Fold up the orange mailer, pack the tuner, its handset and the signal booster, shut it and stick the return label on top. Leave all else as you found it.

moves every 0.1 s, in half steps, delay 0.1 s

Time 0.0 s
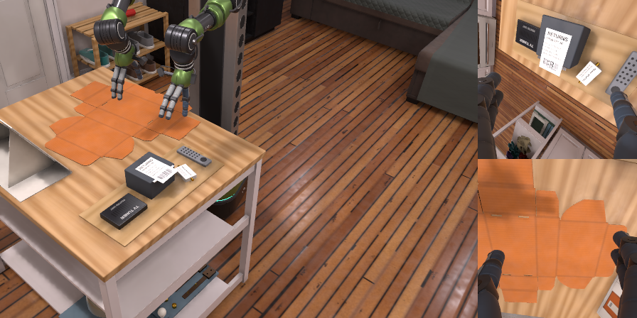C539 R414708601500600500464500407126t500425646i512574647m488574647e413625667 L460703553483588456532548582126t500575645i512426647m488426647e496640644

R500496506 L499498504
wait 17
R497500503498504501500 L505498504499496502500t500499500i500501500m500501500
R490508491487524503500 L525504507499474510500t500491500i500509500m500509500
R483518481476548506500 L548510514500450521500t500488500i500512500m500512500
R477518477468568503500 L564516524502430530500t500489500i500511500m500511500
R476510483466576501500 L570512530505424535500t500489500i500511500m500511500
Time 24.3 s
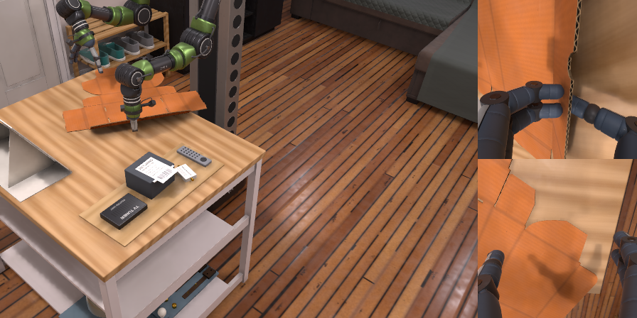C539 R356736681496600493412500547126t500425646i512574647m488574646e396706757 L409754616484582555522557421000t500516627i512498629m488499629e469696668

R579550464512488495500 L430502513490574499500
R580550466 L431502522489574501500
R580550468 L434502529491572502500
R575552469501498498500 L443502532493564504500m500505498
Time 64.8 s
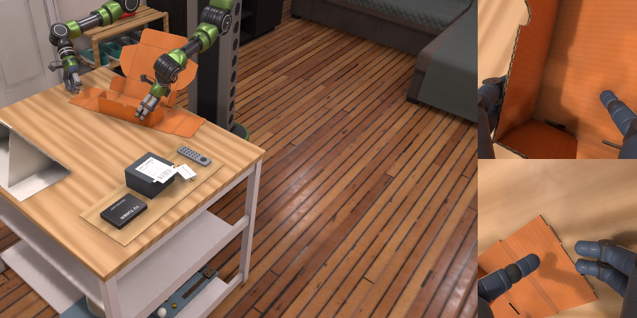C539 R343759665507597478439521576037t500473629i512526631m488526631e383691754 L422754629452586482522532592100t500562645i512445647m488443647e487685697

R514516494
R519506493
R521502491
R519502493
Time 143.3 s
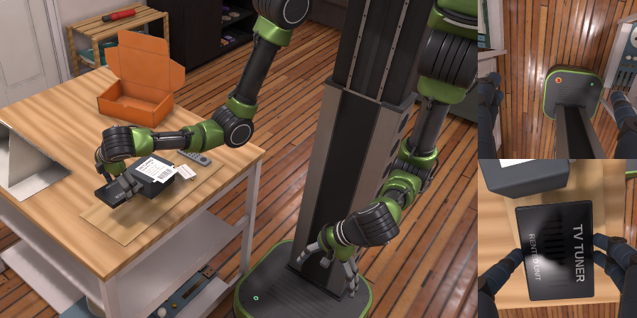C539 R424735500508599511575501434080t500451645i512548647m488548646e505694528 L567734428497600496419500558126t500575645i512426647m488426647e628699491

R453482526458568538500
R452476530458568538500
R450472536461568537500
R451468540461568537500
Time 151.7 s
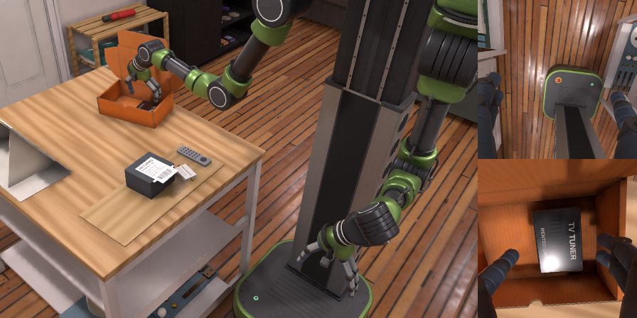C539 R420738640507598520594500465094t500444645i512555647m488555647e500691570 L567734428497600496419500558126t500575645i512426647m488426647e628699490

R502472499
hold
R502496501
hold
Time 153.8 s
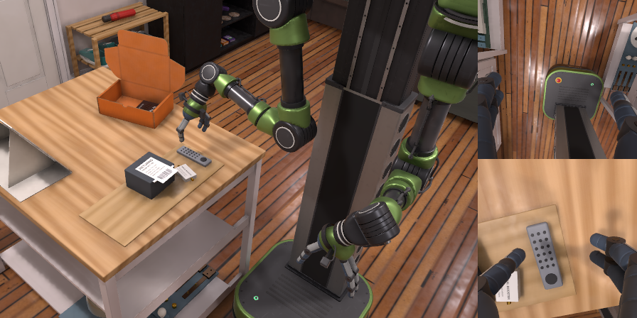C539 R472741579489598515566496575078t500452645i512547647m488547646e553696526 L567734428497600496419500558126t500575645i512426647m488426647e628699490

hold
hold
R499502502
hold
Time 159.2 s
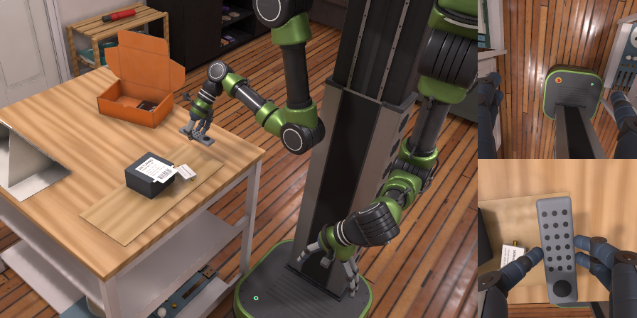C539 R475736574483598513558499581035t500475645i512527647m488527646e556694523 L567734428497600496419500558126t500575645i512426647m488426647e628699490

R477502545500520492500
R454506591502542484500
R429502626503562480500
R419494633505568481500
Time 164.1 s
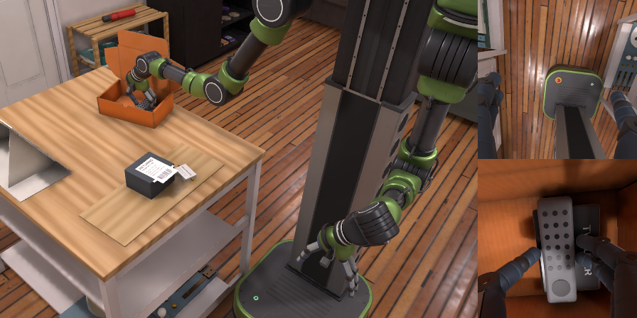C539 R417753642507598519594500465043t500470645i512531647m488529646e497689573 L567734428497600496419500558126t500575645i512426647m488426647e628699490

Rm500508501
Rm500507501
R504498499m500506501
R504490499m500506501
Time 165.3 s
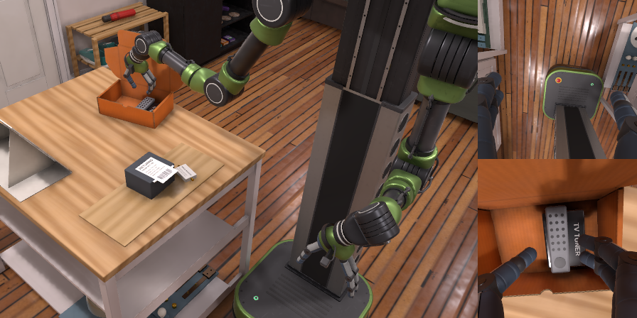C539 R417733642507598519594500465050t500466645i512533647m488534647e498689572 L567734428497600496419500558126t500575645i512426647m488426647e628699490

hold
hold
R517502455488490497500t500496501i500504500m500503500
R534504410477480493500t500487501i500513500m500512500
R551506371469472491500t500479500i500521500m500520500
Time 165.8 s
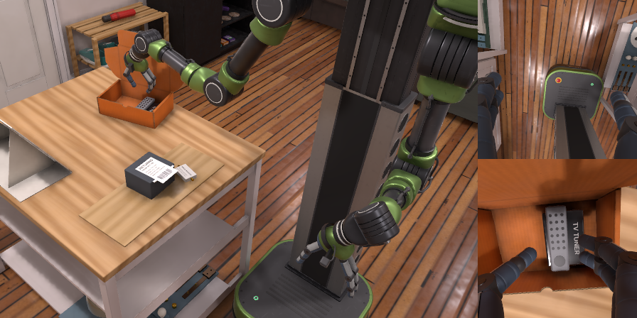C539 R417733641507598518594499466051t500466645i512533647m488534647e498689572 L567734428497600496419500558126t500575645i512426647m488426647e628699490

R558502360467468491500
R562498360467466491500
R566494363467462491500m500505499
R571494366469460491500
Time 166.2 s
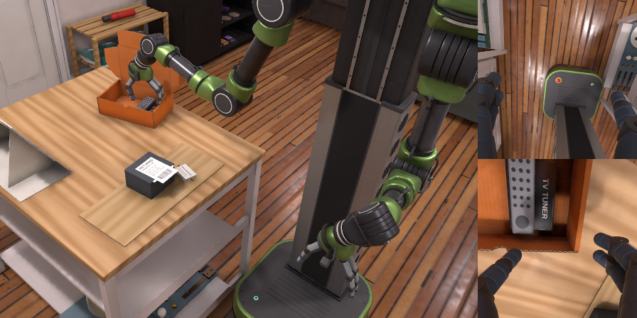C539 R426733619510599502598490484089t500446646i512552647m488552647e506694565 L567734428497600496419500558126t500575645i512426647m488426647e628699490

R576498370469458493500
R580508371471456494500
R583518374471454494500
R585526374470454496500
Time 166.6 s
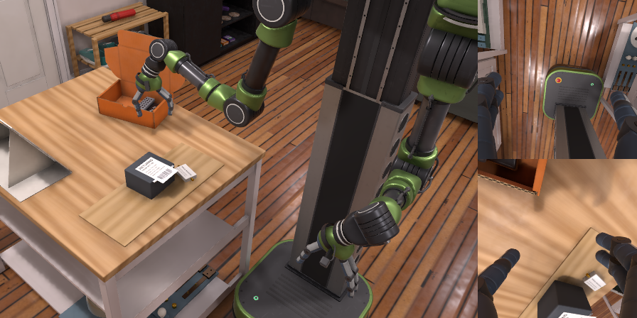C539 R438733596515598489599486509092t500445645i512554647m488555647e515698557 L567734428497600496419500558126t500575645i512426647m488426647e628699490

R587532377469454498500
R590532380469454500500
R592530380468454501500
R596524382468454503500
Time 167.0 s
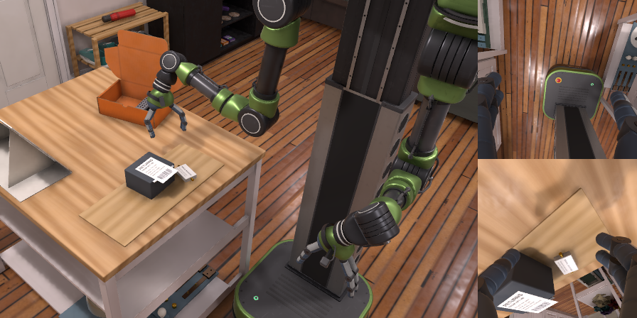C539 R452738575521595478592488537092t500445645i512554647m488555647e527700548 L567734428497600496419500558126t500575645i512426647m488426647e628699490

R592518389469458506500
R567510423478470504500
R536504460487484503500
hold
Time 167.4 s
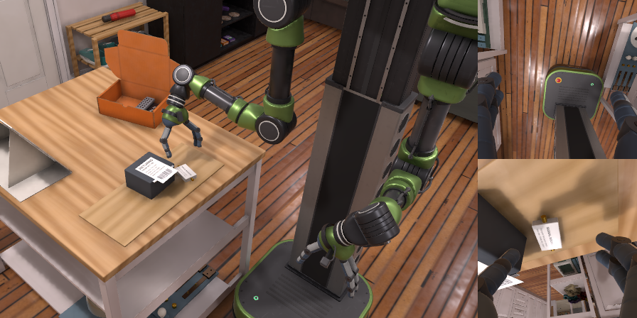C539 R467741557525591468580498559092t500445645i512554647m488555647e540700541 L567734428497600496419500558126t500575645i512426647m488426647e628699490

hold
hold
R500498500
R501512496
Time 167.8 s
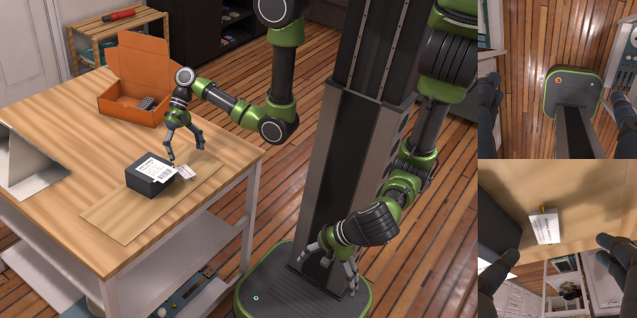C539 R468742555526591467579500562092t500445645i512554647m488555647e541700540 L567734428497600496419500558126t500575645i512426647m488426647e628699490

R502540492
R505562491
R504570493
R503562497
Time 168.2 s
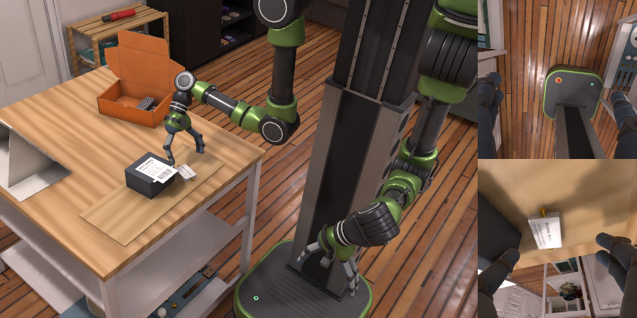C539 R468747554526591467579500561092t500445645i512554647m488555647e541699540 L567734428497600496419500558126t500575645i512426647m488426647e628699490

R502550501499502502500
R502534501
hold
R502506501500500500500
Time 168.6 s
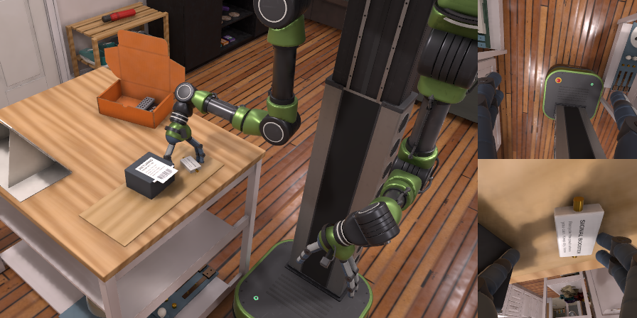C539 R468756554526591466579500561093t500445645i512554647m488555647e542699540 L567734428497600496419500558126t500575645i512426647m488426647e628699490

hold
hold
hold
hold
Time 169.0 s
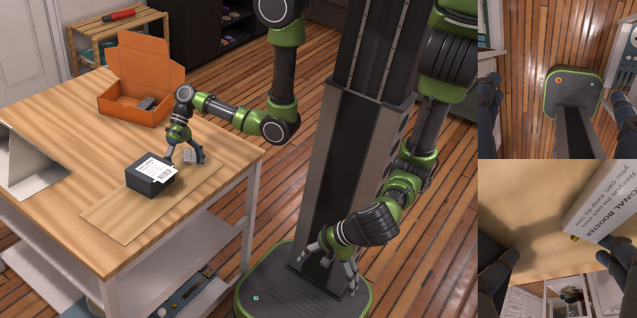C539 R468757554526591466579500561093t500445645i512554647m488555647e542699540 L567734428497600496419500558126t500575645i512426647m488426647e628699490

R500484500t500509500i500492500m500492500
R500466500t500512500i500488500m500488500
R500440500t500512500m500488500
R503426505500504500500t500502500i500499500m500498500
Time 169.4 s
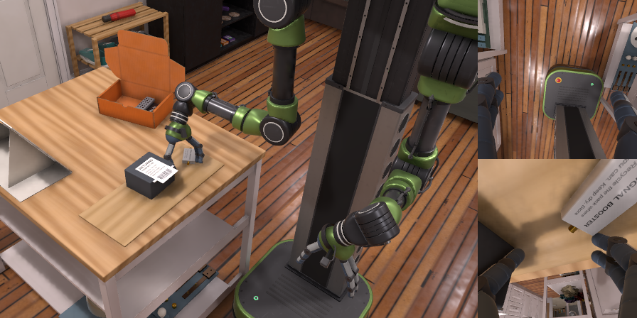C539 R468754554526591466579500561077t500453645i512547647m488547647e542699540 L567734428497600496419500558126t500575645i512426647m488426647e628699490

R504438524500524500500t500506500i500495500m500495500
R506460545500546500500t500502500i500499500m500499500
R507480562501564498500t500508500i500494500m500494500
R512486570501572498500t500501500i500498500m500498500
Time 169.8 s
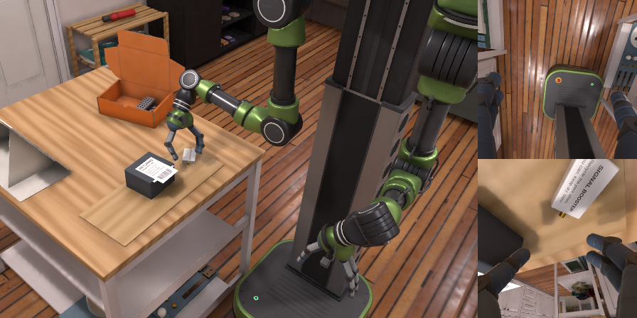C539 R468744558520591463588500548067t500458645i512543647m488543647e543699538 L567734428497600496419500558126t500575645i512426647m488426647e628699490

R513486572500574500500t500504500i500497500m500496500
R516488569499570502500t500498500i500499500m500499500
R511490551499550502500t500498500m500501500
Rm500501500
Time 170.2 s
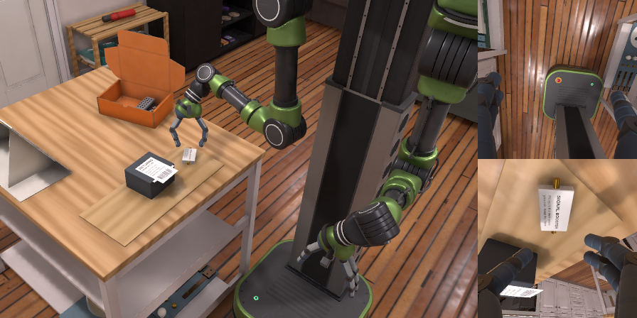C539 R470742569503590457600500508062t500461646i512540647m488540647e545699533 L567734428497600496419500558126t500575645i512426647m488426647e628699490

hold
hold
hold
hold
hold
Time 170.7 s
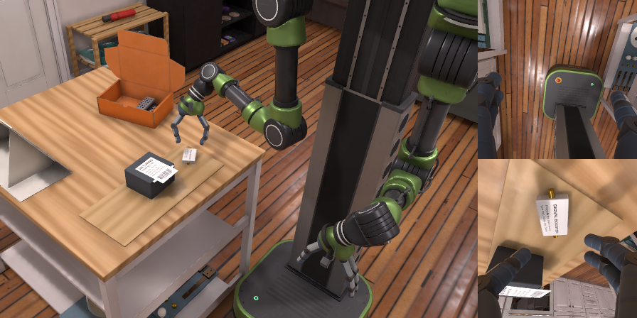C539 R470742571500590457600500501064t500459646i512540647m488540647e545698531 L567734428497600496419500558126t500575645i512426647m488426647e628699490

hold
R500500500
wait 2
R499528502500506500500
R498554501501510498500
R498570499
R500568500
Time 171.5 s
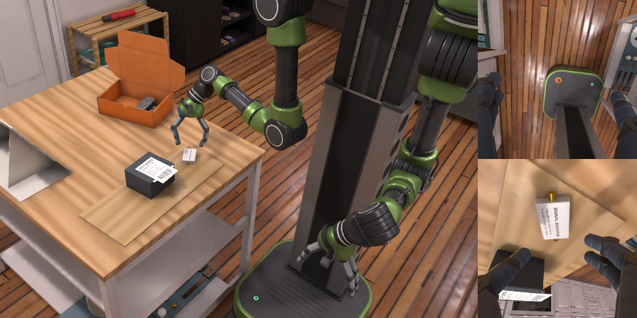C539 R470745571499590457600500499064t500459646i512540647m488540647e545698531 L567734428497600496419500558126t500575645i512426647m488426647e628699490

R500554500502502501500
R502542501
R502524501
hold
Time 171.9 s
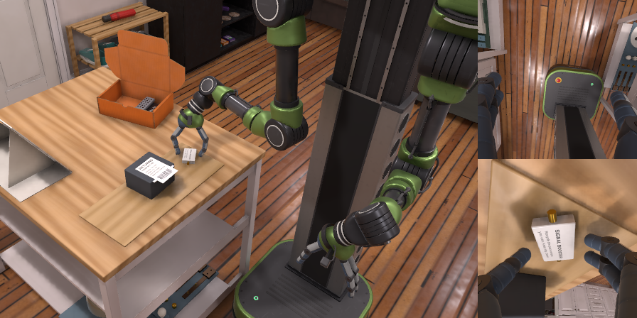C539 R470755571499591458600499497064t500459646i512540647m488540647e545698531 L567734428497600496419500558126t500575645i512426647m488426647e628699490

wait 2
Ri500501500
hold
Rt500505500i500495500m500495500
hold
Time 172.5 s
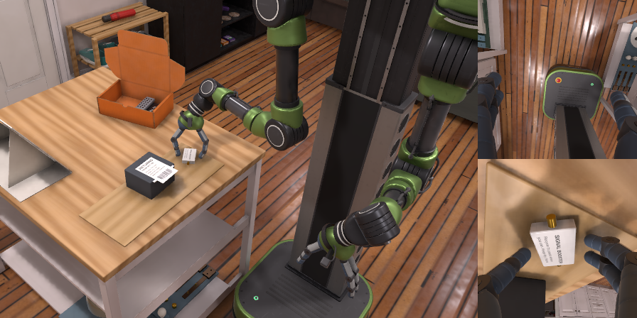C539 R470757571499591458600499496064t500459646i512540646m488540647e546698531 L567734428497600496419500558126t500575645i512426647m488426647e628699490

Rt500505500m500495500
Rt500505500m500495500
Rt500505500i500495500m500495500
Rt500505500i500499500m500495500
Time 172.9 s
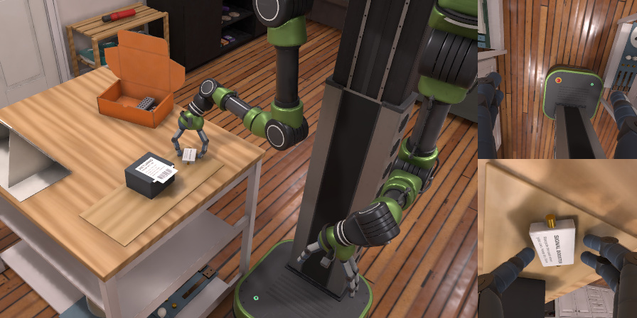C539 R470757571499591458600499496056t500464646i512539646m488535647e546698531 L567734428497600496419500558126t500575645i512426647m488426647e628699490

Rt500505500m500495500
Rt500505500m500495500
Rt500505500m500495500
Rt500502500i500500501m500495500
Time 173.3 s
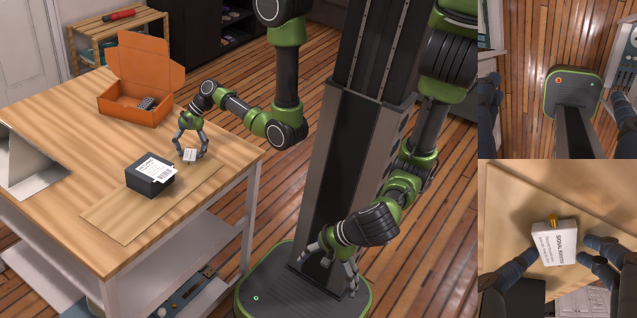C539 R470757571499591458600499496048t500470646i512539646m488530647e546698531 L567734428497600496419500558126t500575645i512426647m488426647e628699490

Rt500504499i500496500m500496499
Rt500509497i500492499m500493498
Rt500513496i500488499m500489497
Ri500490499
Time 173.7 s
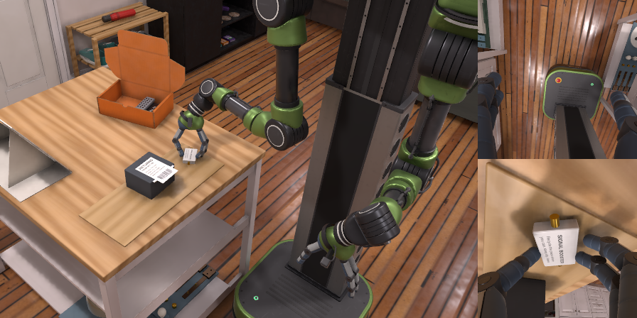C539 R470757571499591458600499496045t500472645i512538646m488529647e546698531 L567734428497600496419500558126t500575645i512426647m488426647e628699490

R500496500t500512497m500485497
R500486500t500512497
R500466500
R502440501t500512497i500493499m500487497
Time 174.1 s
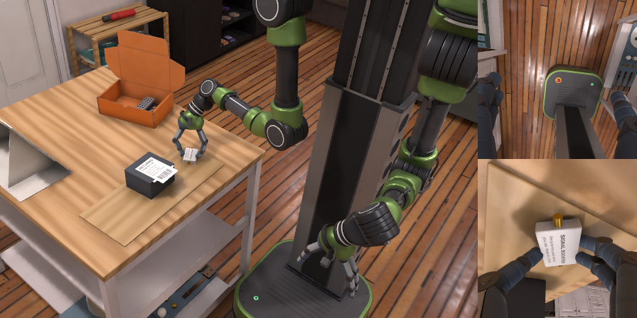C539 R470756571499591458600499496038t500475644i512533646m488527646e546698531 L567734428497600496419500558126t500575645i512426647m488426647e628699490

R500412500
R502390501
R502400501
R502434501
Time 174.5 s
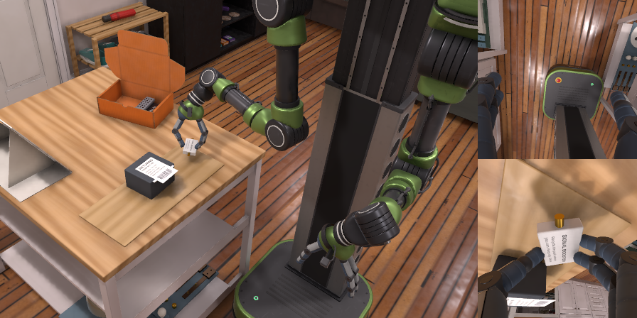C539 R469744571499591458600500496037t500476644i512533646m488527647e546698531 L567734428497600496419500558126t500575645i512426647m488426647e628699490

hold
hold
hold
hold
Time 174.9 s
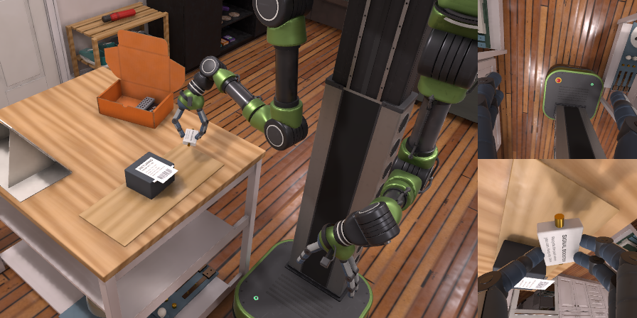C539 R470736571499591458600500496037t500476644i512533646m488527647e545698531 L567734428497600496419500558126t500575645i512426647m488426647e628699490

R502506530520482502500
R504514559543466504500
R503516584561450505500
R501514592565446504500
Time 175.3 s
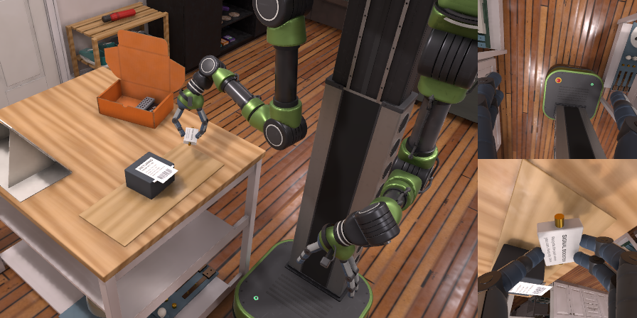C539 R470737575501594467600500504037t500476644i512533646m488527647e544698532 L567734428497600496419500558126t500575645i512426647m488426647e628699490

R496504595566442502500
R492496593565442499500
R487488592565440498500t500510497m500487496
R483482589563440497500
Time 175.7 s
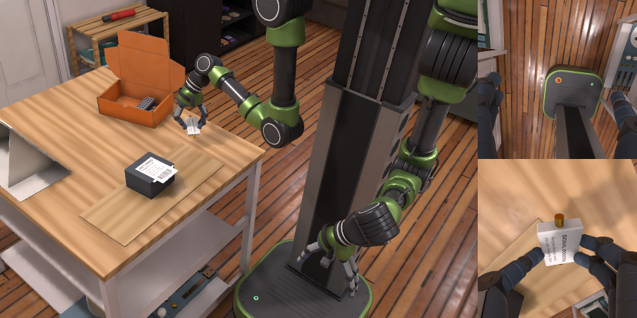C539 R469738592504600505593494535037t500476644i512533646m488527647e543699535 L567734428497600496419500558126t500575645i512426647m488426647e628699490

R478474585562438495500
R475468580560438494500
R471462575558436492500
R468460570557436489500
